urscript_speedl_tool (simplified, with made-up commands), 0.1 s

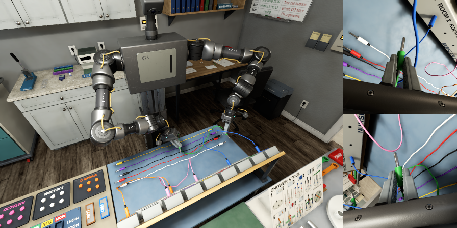R 34 784 636, 57 81 -12, -77 58 27, 12. L 333 736 706, -11 94 -31, -57 -32 -76, 12. Base. Camera 944, -1 64 77, 100 1 0

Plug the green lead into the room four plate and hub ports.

right: speedl(in_tool([0.030, -0.178, 0.136, 0.28, -0.07, -0.34]), a=5)
right: rq_move(255)
left: speedl(in_tool([0.150, 0.089, 0.006, -0.21, 0.03, 0.41]), a=5)
left: rq_move(255)
set_base([0.000, 0.000, 0.00])
